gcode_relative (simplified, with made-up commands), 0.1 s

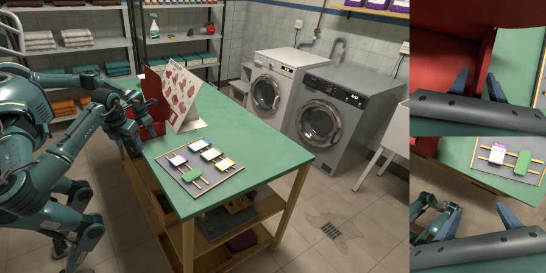R 356 -366 189, 24 14 -96, 56 -82 2, 77. L 535 -114 38, 30 -1 -95, 0 -100 1, 40. Base. Camera 190 -1054 697, 48 67 -57, 83 -56 4

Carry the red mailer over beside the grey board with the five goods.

T2 G91 G1 X-0.4 Y0.1 Z23.2
